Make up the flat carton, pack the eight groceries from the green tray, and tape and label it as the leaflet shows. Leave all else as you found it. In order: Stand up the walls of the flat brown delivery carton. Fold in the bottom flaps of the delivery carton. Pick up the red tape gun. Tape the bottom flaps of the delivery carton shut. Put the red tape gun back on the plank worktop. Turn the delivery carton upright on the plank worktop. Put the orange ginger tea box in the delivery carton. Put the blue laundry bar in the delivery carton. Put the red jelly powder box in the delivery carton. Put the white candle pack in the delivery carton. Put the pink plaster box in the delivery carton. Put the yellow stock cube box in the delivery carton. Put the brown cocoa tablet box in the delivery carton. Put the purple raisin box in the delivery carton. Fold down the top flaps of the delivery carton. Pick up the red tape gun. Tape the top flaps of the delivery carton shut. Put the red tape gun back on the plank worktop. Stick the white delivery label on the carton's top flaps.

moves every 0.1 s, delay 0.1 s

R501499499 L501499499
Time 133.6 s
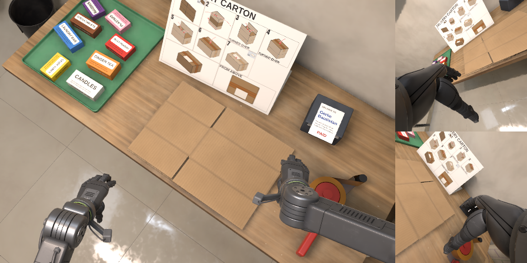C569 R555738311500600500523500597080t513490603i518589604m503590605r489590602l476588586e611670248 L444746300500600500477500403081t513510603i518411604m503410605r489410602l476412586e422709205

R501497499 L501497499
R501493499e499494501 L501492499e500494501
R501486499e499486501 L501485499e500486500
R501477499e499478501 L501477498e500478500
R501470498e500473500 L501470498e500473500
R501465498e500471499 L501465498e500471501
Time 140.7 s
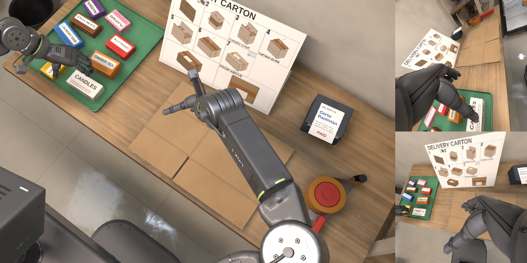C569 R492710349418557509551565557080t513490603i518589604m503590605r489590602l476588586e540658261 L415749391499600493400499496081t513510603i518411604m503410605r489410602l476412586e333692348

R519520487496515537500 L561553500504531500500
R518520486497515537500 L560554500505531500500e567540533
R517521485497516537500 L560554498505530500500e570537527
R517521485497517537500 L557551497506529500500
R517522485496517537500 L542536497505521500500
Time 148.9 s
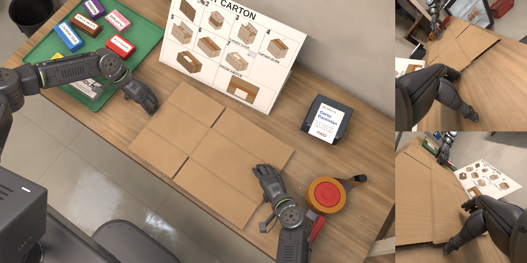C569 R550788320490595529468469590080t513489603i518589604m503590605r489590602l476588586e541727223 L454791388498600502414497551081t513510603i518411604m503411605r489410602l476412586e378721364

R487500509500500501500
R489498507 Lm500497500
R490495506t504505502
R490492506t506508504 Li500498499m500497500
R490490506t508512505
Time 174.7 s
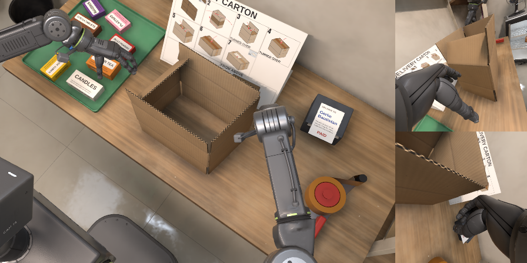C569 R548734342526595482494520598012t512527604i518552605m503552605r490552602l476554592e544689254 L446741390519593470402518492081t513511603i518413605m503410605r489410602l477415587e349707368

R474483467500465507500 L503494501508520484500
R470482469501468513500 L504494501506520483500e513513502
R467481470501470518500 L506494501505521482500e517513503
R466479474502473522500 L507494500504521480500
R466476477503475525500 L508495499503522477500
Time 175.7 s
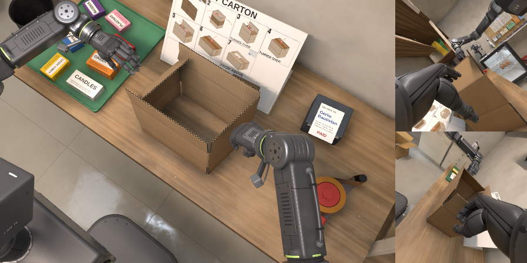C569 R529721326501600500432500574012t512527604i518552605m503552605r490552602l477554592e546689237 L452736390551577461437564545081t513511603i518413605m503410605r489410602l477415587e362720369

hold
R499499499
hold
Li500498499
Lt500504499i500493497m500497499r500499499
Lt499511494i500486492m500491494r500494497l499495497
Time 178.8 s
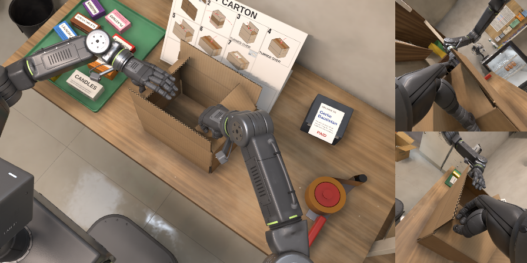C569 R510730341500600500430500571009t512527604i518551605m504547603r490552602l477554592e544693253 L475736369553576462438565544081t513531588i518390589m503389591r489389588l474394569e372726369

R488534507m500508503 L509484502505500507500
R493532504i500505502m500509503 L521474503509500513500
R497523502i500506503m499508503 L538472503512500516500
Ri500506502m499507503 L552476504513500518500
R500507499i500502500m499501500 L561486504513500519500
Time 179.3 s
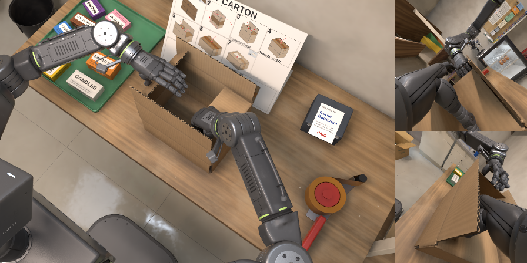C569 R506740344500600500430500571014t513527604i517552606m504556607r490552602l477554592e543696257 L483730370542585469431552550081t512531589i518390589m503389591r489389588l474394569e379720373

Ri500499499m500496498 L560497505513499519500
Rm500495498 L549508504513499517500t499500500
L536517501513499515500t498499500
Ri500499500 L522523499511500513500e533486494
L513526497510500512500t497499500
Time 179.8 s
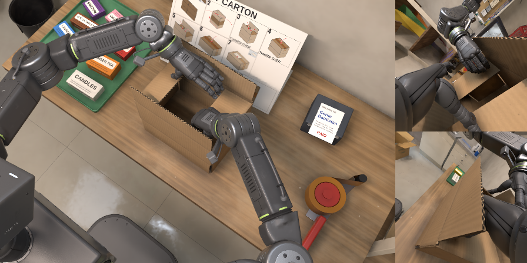C569 R506741344500600500430500571013t512527604i517552605m503552605r490552602l477554592e543697258 L502731372520597485421525556081t514532589i518390589m503389591r489389588l474394569e404708374

Rt501501500 L509527497509500511500
L508528496509500511500
L507528497508500511500
L506525497507500509500t496499501
L504517498505500506500t496499501
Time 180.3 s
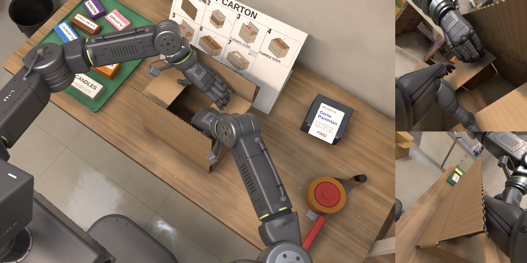C569 R506741344500600500430500571012t512527604i517552605m503552605r490552602l477554592e543697257 L505742371504600497418505558081t514532588i518390589m503389591r489389588l474394569e413705372

Rt502501501 Lt496499501
hold
hold
Lt496498501
R500500499
R501486502500499500500
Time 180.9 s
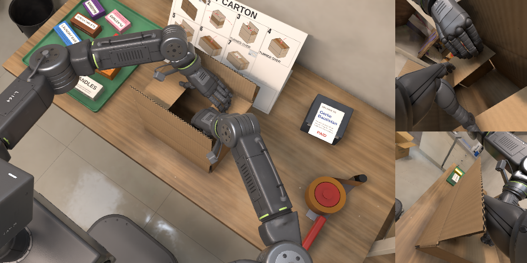C569 R506741344500600500430500571012t512527605i517552605m503552605r490552602l477554592e543697257 L506745371499600501418499557081t513532588i518390589m503389591r489389588l474394569e416705371

R501467505500497500500t503500499
R502450508500496500500t501500499 Lt497499502
R502440509500495500500t499499499
R499438507500495500500e496473514 Lt498499502e501501499
R495440502500495500500
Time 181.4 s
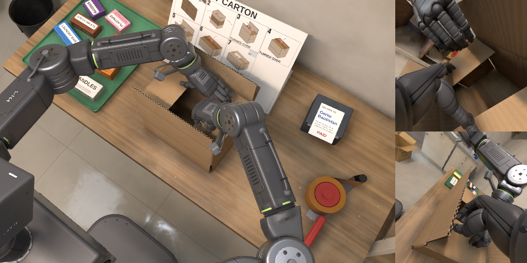C569 R507729346500600500427500568011t514528604i517552605m503552605r490552602l477554592e542692260 L506745371500600501418500557081t511531589i518390589m503389590r489389588l474394569e416705371

R483452489500495500500 Lt499499501m501501501
R473468474500495500500 Lt499499500
R474490473
R482507481 Lt499499500
R492517491
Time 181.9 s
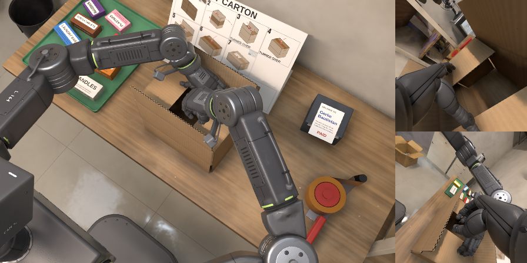C569 R501712342501600500423500564012t513527604i517552605m503552605r490552602l477554592e542685260 L506745371500600500418500557081t512531589i518390589m503389590r489389588l474394569e416705371

R498520498
R504518507 Lt500499501
R509513515e497505510 Lm501501502
R513515520505499497500t500499500i500501500e497503510
R515520522511500492500t500505499i500498500m500499500e500507502
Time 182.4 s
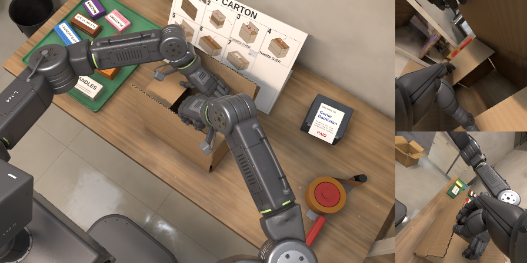C569 R500716341500600500422500563012t513526604i517551605m503552605r490552602l477554592e543687260 L506744371500600501418500557081t512531589i518390589m503389590r489389588l474394569e416705371

R514525521518500488500t501512497i500495499m500497499e503510494 Lt501499501
R512529519523500485500t503520494i500491497m500495498
R510530517525500484500t507521493i500491496m501495498 Lm500502501
R508531513526499483500t504512496i500495498
R505532506521499486500t501502499i500498499m501499501 Lm498502501
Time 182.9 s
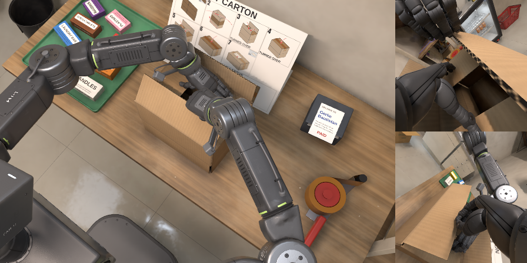C569 R506723350516596523422498563000t513539600i517546603m503548603r490552602l477554592e543690258 L506745371500600500418500558081t514531589i518390589m505389591r489389588l474394569e416705371

R501533500514499491500t501497501i499500500m500501501
R497533495504499497500t500487504i500506502m500504502 Lt498499501m497502501
R495529493496500503500i500507503m500505502
R495523493490500507500i501508503m500503501 Lt498499501m498503501
R495518494485500509500i501508503 L498500500
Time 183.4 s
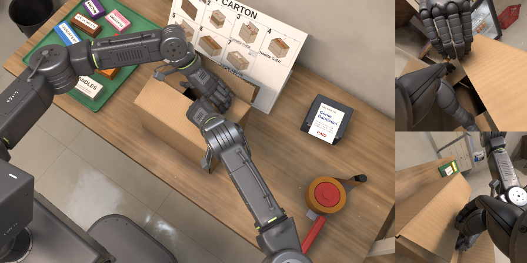C569 R507734352526588539422496562005t512531603i517548604m503551605r490552602l477554592e544696254 L506745371500600500418500558081t512531589i518390589m503389590r489389588l474394569e416705371

R496514496485500509500i501507502 L495485502500498500500
R498511498487500508500 L490466505500495500500t500499501m500503502
R498508499i501505501 L486448508500492500500
R498508499495500503500 L484438508499490500500t501499502i500502502m501501502r500502502l501502502e484466511
Ri501506501 L484437512499488500500t501494506i500507506m501505505r500508506l502506507e484461510
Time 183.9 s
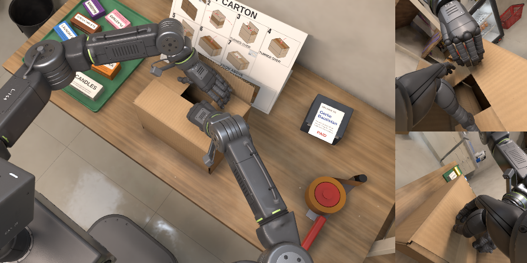C569 R506738350515596524422497563011t512527604i517551605m503552605r490552602l477554592e543697257 L504737372500600501416500554081t512530590i518390589m502392592r489389588l474394569e414701373

Re499502503 L485440517499485500500t501489508i500512509m501510508r500512509l502509510e483456508
Ri502507502 L488452527499479500500t500490507i500512509m500512509r500513509l502508509e486463506
Ri502507502 L492466537500474500500t500493505i500513508m500512508r500512508l501510509e487472503
L495479544500469500500t500496503i500512507m500512506r500512506l500511508e493480502
L497487547500468500500t500496502i500513505m500513503r500512504l500510507
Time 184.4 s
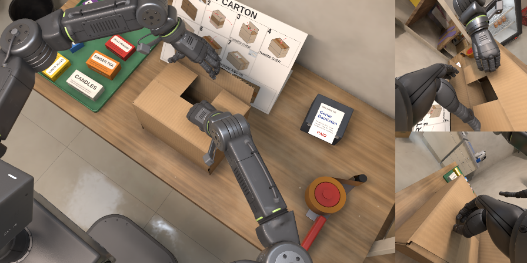C569 R506738350514596522422497563011t513527604i517551605m503552605r490552602l477554592e543697258 L499715380500600500406500533081t512520598i518403600m503403602r489403598l476405580e407687376

L498495544500469500500t500495502i500512503m500512502r500512502l500509506
Rt500499501i502508503 L497505537500472500500t500493503i500510501m500511500r500507501l500508504
L495518523501480500500t500492503i500506500m500506500r500505500
L494528508t500489503i500504500m500504500r500505500l500501501
Ri502509502 L492526495t500490502l500502501
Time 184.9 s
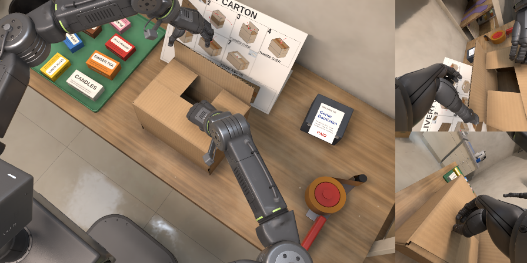C569 R505738350514596522422497563011t513527605i518550605m503552605r490552602l477554592e543696258 L498714396500600499400500494079t512512602i517420605m503421605r489418602l476419589e405683376

Ri502510502 L490517487t500492501
L488509482i500502500m500501500
Ri501510502 L486505480t500489501i500506501m500503500
Ri501511502 L484505477499500500500t500499500i501500500m500501500
L483508476t500499500i500499500m500499500
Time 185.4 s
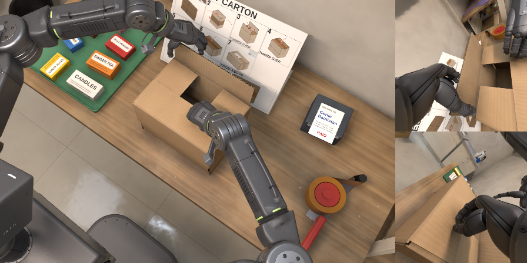C569 R506738350514596522422497563011t513527605i518550605m503552605r490552602l477554592e543696258 L494721392500600501401500490064t512499605i517424605m503423605r489422602l476421590e398687378

L483513475t500503499i501498500
R500508500 L484518475m500499500
Rt499498500i501511502 L486523477t500501500i502503501
L487527480i503505501
Ri501512502 L489530484i503507501
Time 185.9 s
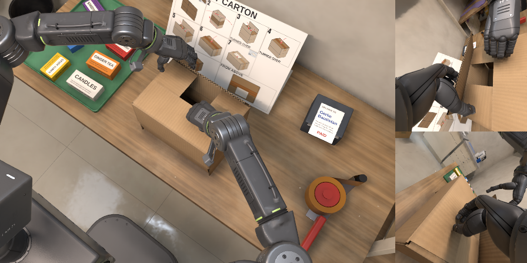C569 R505738350514597522422497563011t513528605i518550605m503552605r490552602l477554592e543696257 L488725383501600500401501489067t512499604i515417604m503422605r489422602l476421590e390689379

Rt499498500 L491532487i503508501
L494531491i503508501
L496529495
L498524498i502507501
L499520499i501507501
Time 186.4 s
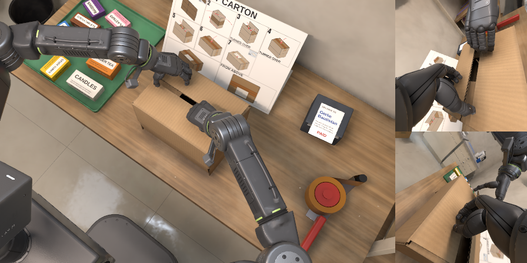C569 R505738350514597522422497563011t513527604i518551605m503552605r490552602l477554592e543697258 L485736378501600500401501489065t512499605i518421605m503422605r489422602l476421590e387694379

Ri501512503 L499514500
hold
Rt500498501 Li499502501
Ri502513502
Rt500501500 Lt501499500i499501500m501500501
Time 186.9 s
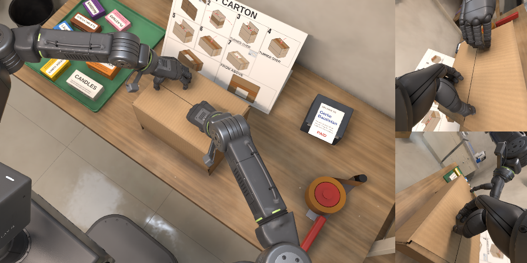C569 R505738349514596523422497563013t512526605i517551605m503552605r490552602l477554592e543697258 L485739378501600500401501490064t512500604i519425606m503422605r489422602l476421590e387695379

Li499500500
R502502500t501496500i501517502m500504500r500505500l500504500
R507486496t501489500i501523501m500510500r500509500l500509500 Li499499500
R515477494501504501500t501481499i501531499m500515500r500512500l500512500 Lm501500501
R525480495506514503500t500484500i500522497m500514500r500514500l500512500 Lt501498500i498498500
R531492495511523506500t499491500i499501499l501508500 Lt502499500
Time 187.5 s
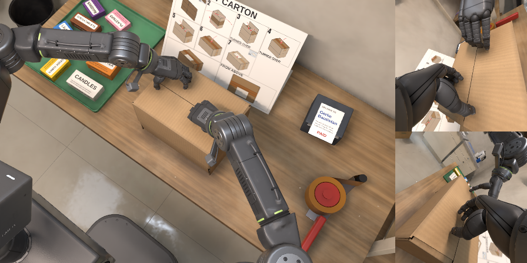C569 R507736349514597522423497563036t513518605i519573606m503561605r490560602l476562592e543696256 L485739378501600500401501490064t512499604i519425606m503422605r489422602l476421590e386695379

R534503495514529510500i499491500l500506499 Li498498499
R534507495516530512500i499489501e504509459
R533508493516528514500 Li499498500e502500500
R532507490515526514500i500497500l500501500 Lt502499501i500499500m501502502
R531508488514525515500 Li501500500
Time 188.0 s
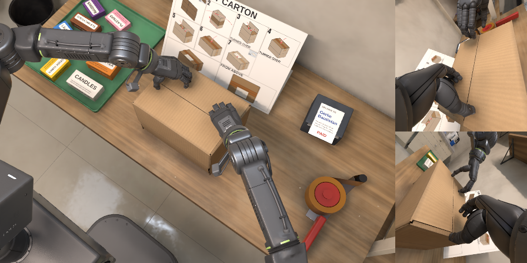C569 R520735347512593534451476584049t512509605i517571605m503570605r490570602l476572591e545698242 L485739378501600500401501490065t512499604i517422605m503422605r489422602l476421590e386695379

R531509486512523515500
R531511485510522516500
R532512485509522516500
R533514484507522516500
R533516484506522516500
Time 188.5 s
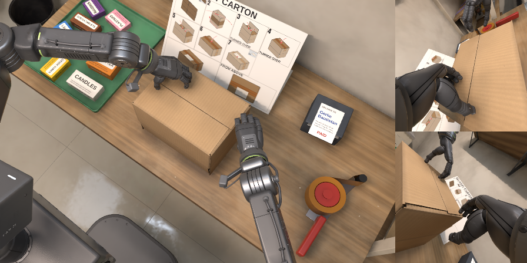C569 R533738342506589546487455588048t512509605i518570605m503570605r490570602l477572592e544703228 L485739378501600500401501490065t512499605i518422605m503422605r489422602l476421590e386694379

R534518483505522516500
R534519483505522516500
R534521483505523516500 Lt502498500
R534522483505524516500
R533524482505526516500 Lt503498500
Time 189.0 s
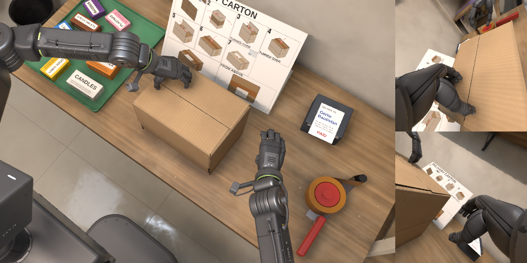C569 R546745335501586552524450583048t512509605i518570605m503570605r490570602l477572592e540710219 L485739378501600500401501490065t512499605i518422605m503422605r489422602l476421590e386694379

R534525481505528517500
R534525479507530518500 Lm501502501
R534525477508532518500
R534525474509534518500
R534524472510535518500
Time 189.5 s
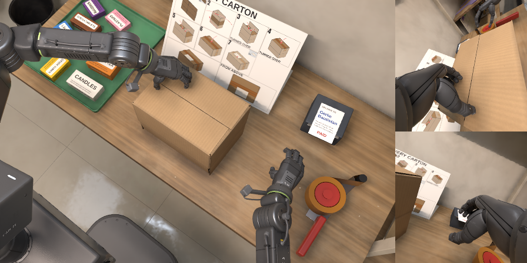C569 R560754328502581559564454562048t512509605i518570605m503570605r490570602l477572592e534720214 L485739378501600500401501490065t513499604i518422605m504422605r489422602l476421590e386695379

R533523469511536517500e476532491
R532521467511536516500 Lm501502502
R531520465511536515500
R529518463511537515500
R527517461512537514500 Lt502497501
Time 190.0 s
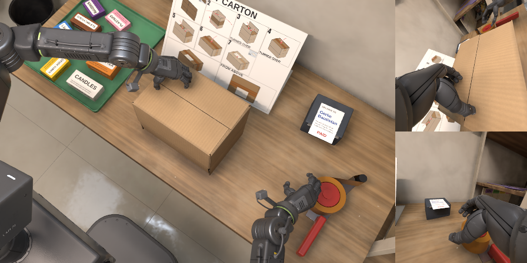C569 R573763316513573567593467518048t512509605i518570605m503570605r490570602l477572592e525732210 L485739378501600500401501490065t513500604i518422605m504422605r489422602l476421590e386694379

R525516460512538514500e475528502
R523516459511538513500e477526504
R520516458511538513500e478524507 Lm500502501
R516517458511538513500e478524509
R511516463509533512500
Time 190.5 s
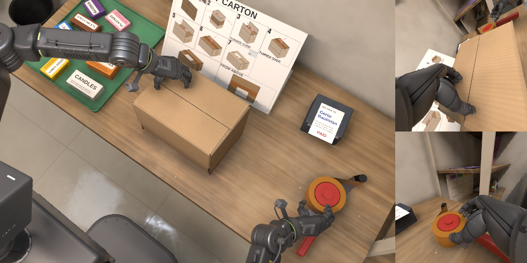C569 R584769299534567566593487466048t512509605i518570605m503570605r490570602l477572592e516743210 L485739378501600500401501490065t513499605i518422605m504422605r489422602l476421590e386694379

R506511475506523508500
hold
Lt503496500
hold
hold
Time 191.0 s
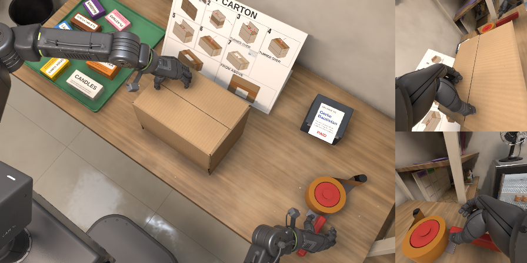C569 R588773289546565560579500439048t512509605i518570605m503570605r490570602l477572592e511748212 L485739378501600500401501490065t512499605i518422605m503422605r489422602l476421590e386694379

hold
hold
R500500501
R500501502
hold
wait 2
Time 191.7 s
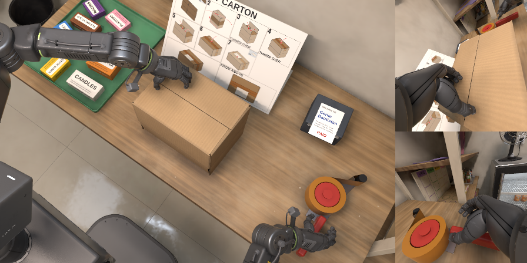C569 R588773289546566560579500439048t512509605i518570605m503570605r490570602l477572592e511748213 L485739378501600500401501490065t513499604i518422605m503422605r489422602l476421590e386695379

R501518502
R502534503
R502539503
R500532502t500502500i500497500m500497500r500497500l500497500e494506507 Lt503496500
R499519500t500505500i500495500m500495500r500495500l500494500e498502503
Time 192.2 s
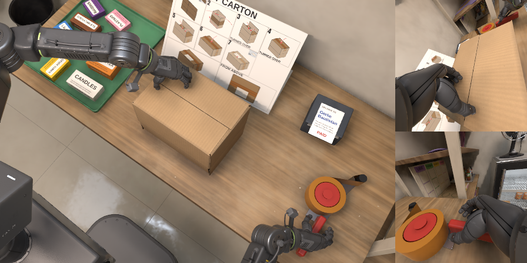C569 R588782290546565560579500439048t512509605i518569605m503570605r490570602l477572592e509750215 L485739378501600500401501490065t513499604i518422605m503422605r489422602l476421590e386695379

R499509500i500495500m500495500r500495500e500500501
Rt500505500i500495500m500495500r500495500l500501500 Lt503495501
Rt500504500i500495500m500495500r500495500
Rt500504500m500495500r500495500 Lm500502502
Rt500504500i500496500m500494500r500495500
